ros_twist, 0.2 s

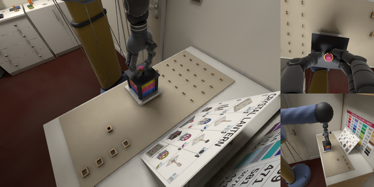R 652 -315 1057, 0 0 -100, -26 -96 0, 31, tips 0 -27 177, 15 26 178, -15 26 178. Base. Camera 952 -676 1472, -41 45 -79, 80 60 -7

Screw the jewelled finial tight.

twist: {linear: {x: -0.004, y: -0.002, z: 0.002}, angular: {x: 0.00, y: 0.00, z: 1.81}}
gripper: {position: 0.031}
thumb: {thumb_x: 0.000, thumb_y: 0.000, thumb_z: 0.000}
index: {index_x: 0.000, index_y: 0.000, index_z: 0.000}
middle: {middle_x: 0.000, middle_y: 0.000, middle_z: 0.000}
cmd_vel: {linear: {x: 0.000, y: 0.000}, angular: {z: 0.00}}
